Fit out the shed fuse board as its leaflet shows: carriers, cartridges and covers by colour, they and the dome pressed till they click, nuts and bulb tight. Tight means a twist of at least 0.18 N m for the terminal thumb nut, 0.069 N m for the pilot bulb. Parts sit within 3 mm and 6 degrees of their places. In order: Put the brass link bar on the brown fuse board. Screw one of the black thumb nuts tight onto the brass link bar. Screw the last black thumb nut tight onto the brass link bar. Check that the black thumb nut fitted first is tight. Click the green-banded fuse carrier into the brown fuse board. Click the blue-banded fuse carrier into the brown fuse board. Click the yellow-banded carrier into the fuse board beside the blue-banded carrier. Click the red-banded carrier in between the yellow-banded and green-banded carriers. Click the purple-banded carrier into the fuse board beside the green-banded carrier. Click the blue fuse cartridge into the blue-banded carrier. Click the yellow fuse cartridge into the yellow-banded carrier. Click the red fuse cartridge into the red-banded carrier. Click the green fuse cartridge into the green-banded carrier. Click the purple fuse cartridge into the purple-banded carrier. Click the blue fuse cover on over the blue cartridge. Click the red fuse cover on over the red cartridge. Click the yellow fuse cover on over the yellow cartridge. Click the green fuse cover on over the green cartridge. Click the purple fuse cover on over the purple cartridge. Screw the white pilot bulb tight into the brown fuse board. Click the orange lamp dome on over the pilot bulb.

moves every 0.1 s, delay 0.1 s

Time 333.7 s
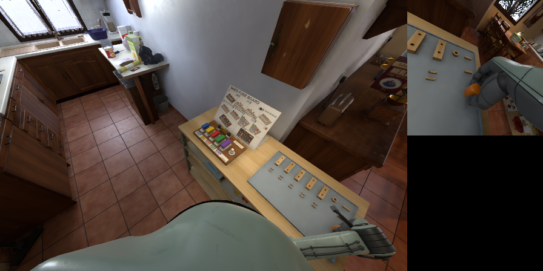C549 R654692268500600500597500524028t520530649i531578650m508577651r486549580e545661247

Ri500497500
Rt501511498i500496499m500494498r500500499
Rt502521495i499493498m499489497r500500496
Rt502521495i499493497m499490497
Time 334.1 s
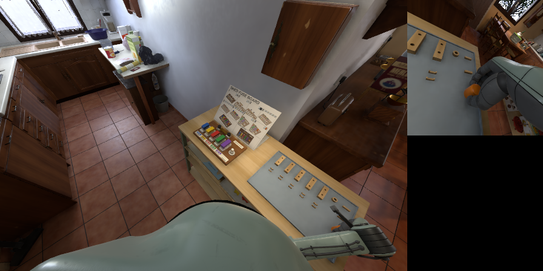C549 R654692268500600500597500524026t520531649i531575650m508576650r486549579e545661247

Rt502520495i499492497m499490496r500500496
Rt501519495r500500497
Rm500490496r500500497
Rr500501497
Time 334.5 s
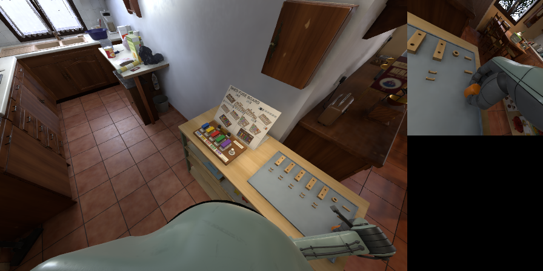C549 R654692268500600500597500524025t520531649i531575650m508575650r486549574e545661247

Ri498492498r500501497
hold
R500498500r500501497
R500494500
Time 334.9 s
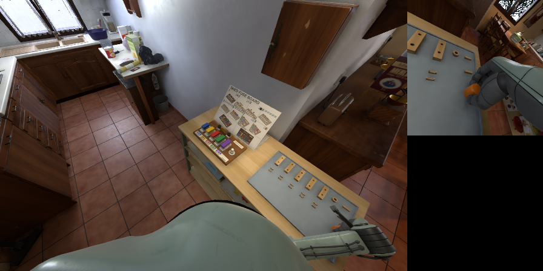C549 R654692268500600500597500524025t520531649i531575650m508576650r486550571e545661247

R500489500
R500487500r500501498
R494485506
R482483517500499500500
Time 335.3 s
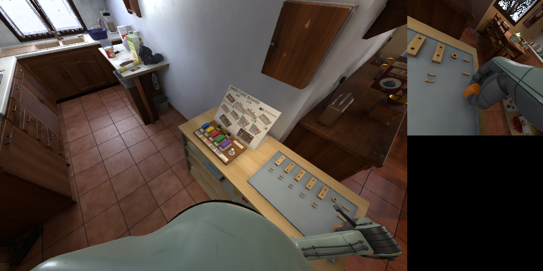C549 R654687269500600500597500524025t520531649i531575650m508576650r486551568e546661247

R472485528
R465490534500498501500t501520495i499491497m499489496
R462494537500498501500t502523494i499490497m499488495
R462496537500498501500t502526493i498489497m499487495
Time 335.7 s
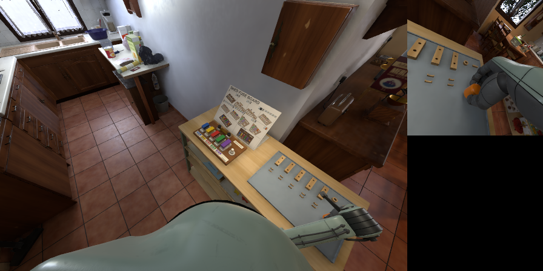C549 R639681283501600500596500526025t520531649i531575650m508575650r486551568e538664251

R462496537500498501500t502527492i498488496m500486494
R462496537500498501500
R461496538501498501500t502526492
R462496538501498501500
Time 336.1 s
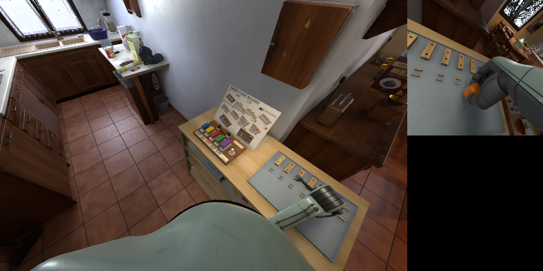C549 R622679299501600500596500529024t520532649i531575650m508576650r486551568e528667255

R462496537500498501500
R462496537500498500500
R462496537
R462496537500498501500
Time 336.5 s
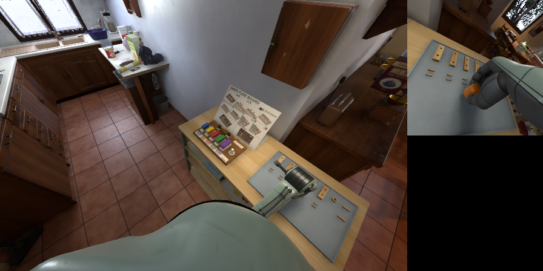C549 R607678314501600500595499531024t520532649i531575650m508575650r486551568e523668257

R462496537
R462496537501498501500
R462496537501498501500
R463495537500498501500
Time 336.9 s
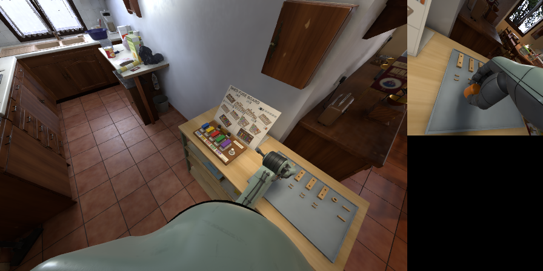C549 R588676332501600500594499534024t520532649i531575650m508575650r486551568e518668262

R463495537500498501500
R463496537500498501500
R462496537500498501500
R462495537501497500500
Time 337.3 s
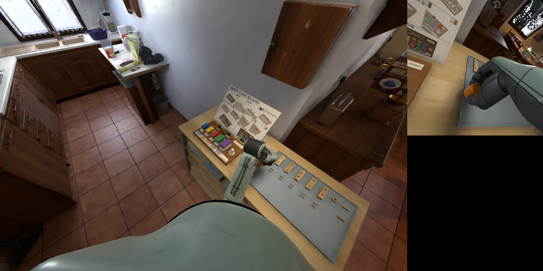C549 R572674349500600499593500536024t520532649i531575650m508575650r486551568e515666271

R462496537
R462495537500498501500
R462496536500498501500
R462497537500498501500
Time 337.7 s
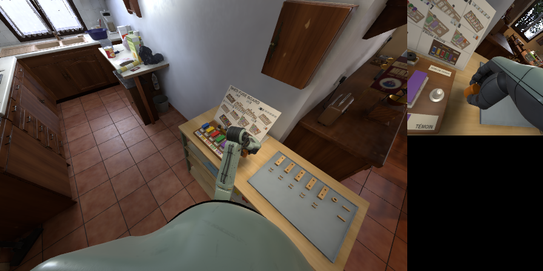C549 R555672365500600499592500539024t520532649i531575650m508575650r486551568e511663280

R468501532
R477507522501499500500
R487509512501499500500
R495504505
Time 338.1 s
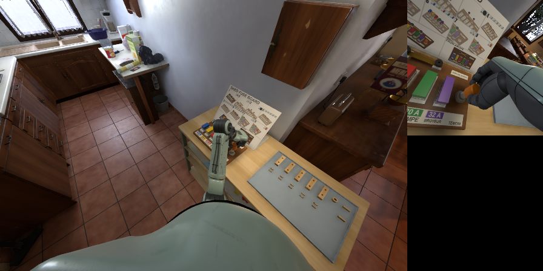C549 R544674375501600499592500540024t520532649i531575650m508575650r486551568e508661286

Rt502523493i498490497m499487494
Rt501518495i498492497m499489495
Ri498492498
Rt501519495i499492498m500489496
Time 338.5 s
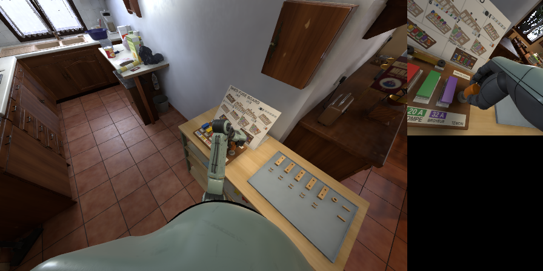C549 R544674376500600500591500540025t520531649i530575650m508575650r486551568e507661286

hold
R501500499
hold
hold
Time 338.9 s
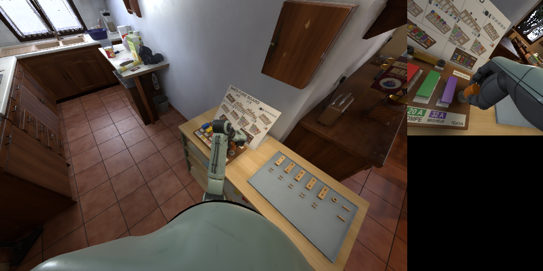C549 R544674375500600500591500540025t520531649i531575650m509575650r486551568e508661286

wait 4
R502500500
R503501499
R502505499
R501510500
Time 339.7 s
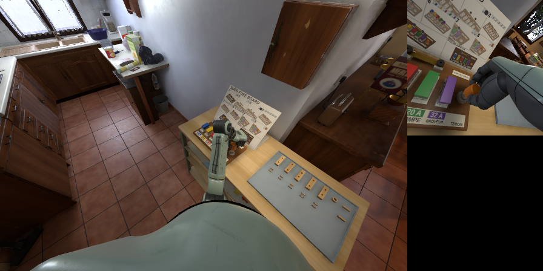C549 R545675375500600500591500540025t520531649i531575650m509575650r486551568e508661285

R501513500
R500514500
R500513500
R500511500
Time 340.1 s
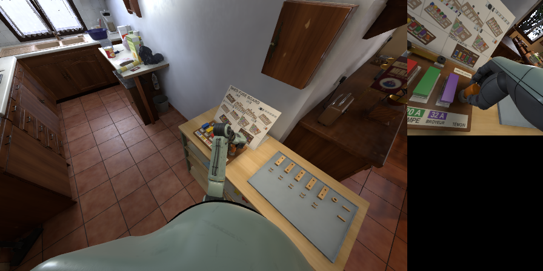C549 R545681375500600500591500540025t520531649i531575650m509575650r486551568e507662283

R501507499
R501504498
R501503500
R501502502
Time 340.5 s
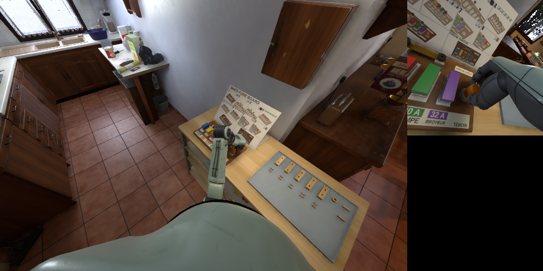C549 R545683375500600500591500540025t520531649i531575650m509575650r486551568e507663282

R499502503t502522494i498491497m499487494
R497503502t503524493i498490497m499486494
R497503500t503527492i498489496m499485493
R497503497
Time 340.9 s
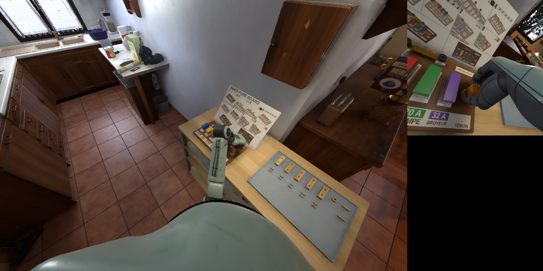C549 R545683376500600500591500540024t519532649i531575650m509575650r486551568e507663282

R499503497
R501503498t503526492
R502503500t502523493i498491497m499487494
R501504501t502519495i499493498m499489496
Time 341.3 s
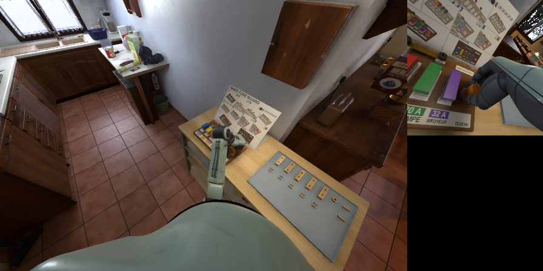C549 R545684375500600500591500540024t520531649i531575650m509575650r486551568e507663281

R501505501
R500506500
R500507500
R501508500t501522494i498491497m499488495
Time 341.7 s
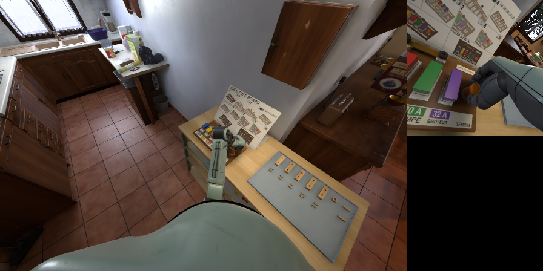C549 R545686375500600500591500540025t520531649i531575650m508575650r486551568e507663281

R501508500t502525493i498490497m499487494
Rt502528492i498490497m500487494
Rt502527492
hold
Rt501521495i499493498m499490496
R501504500t500507499i500497500m499497499
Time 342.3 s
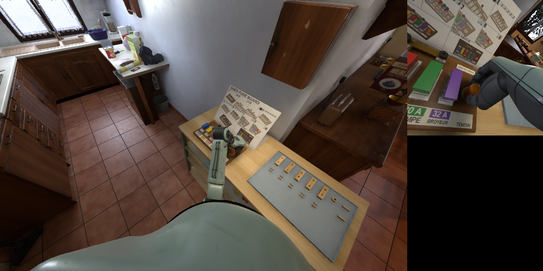C549 R545687376500600500591500540024t520531649i531574649m508574649r486551568e507663281

R501502500t499500500i500501500m499500500
R501502500t500499500m500501500
R500499499i500501500
R500487499t500500499i500501500m501501500
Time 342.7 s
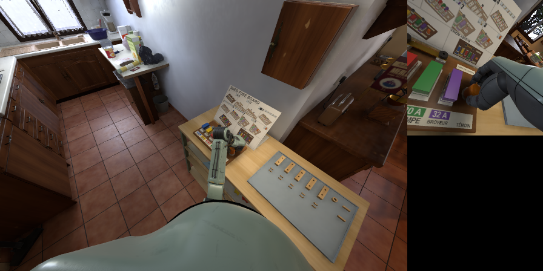C549 R545686375500600500592500540029t520528649i531576650m508575649r486551568e507663281

R500474500t500498500i500503500m500503500
R500465500t500495500i499509500m500509500r500499503
R499463496t499492500i500512500m500513500r500498507
R494467486t499491500i500513500m500514500r500497508
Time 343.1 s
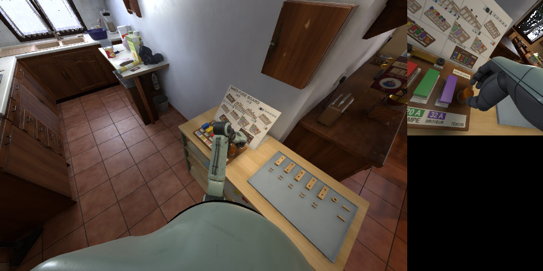C549 R545673374500600500591500540041t520524649i530584650m508583649r486550571e508661286

R490474475t499491500i500511500m500512501r500498508
R489483474t500495500
R491491478t500498500i500504500r500500503
R495498488r500500502
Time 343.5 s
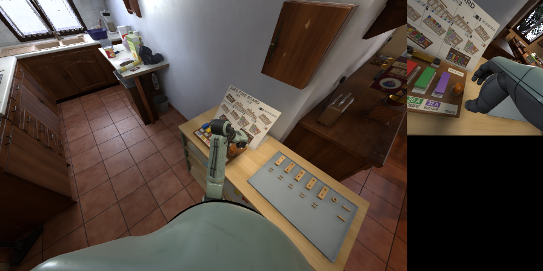C549 R541664364500600501591499540060t519516649i531595650m508595650r486548578e506663283

R498501496
R500501500
hold
hold
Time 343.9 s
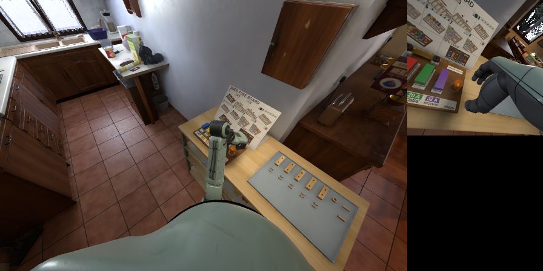C549 R540665363500600500591500540060t519516649i531595650m508595650r486548580e506663282

hold
hold
hold
hold
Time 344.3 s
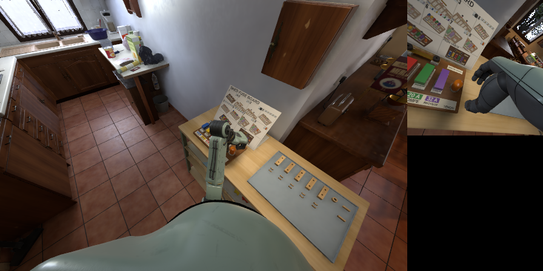C549 R540665363500600500591500540060t519516649i531595650m508595650r486548580e506663282

hold
hold
hold
hold
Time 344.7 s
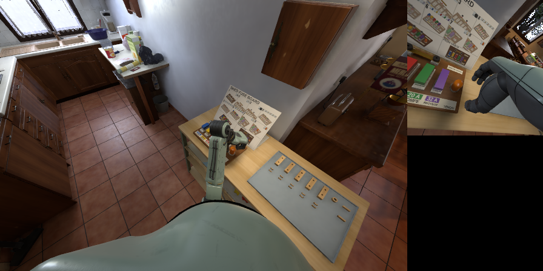C549 R540665363500600500591500540060t519516649i531595650m508595650r486548580e506663282

done
